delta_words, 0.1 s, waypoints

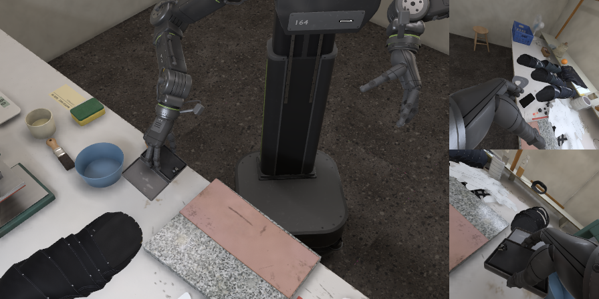R -171 981 851, 6 99 -11, -58 -6 -81, 63, tips 13 3 105, 20 75 106, 5 81 105, -8 36 47, -18 35 43. L 311 660 710, -69 52 -50, -72 -39 58, 81, tips 13 10 103, 18 -89 104, 3 -90 105, -11 -90 102, -24 -88 86. Camera 1108, -1 74 67, 100 1 0

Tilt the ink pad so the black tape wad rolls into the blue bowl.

R left 15 down 2 away 7 ccw 1 close 15t504548488i499479499m500471495r500500500l500500501 L up 1 away 1 tipaway 0
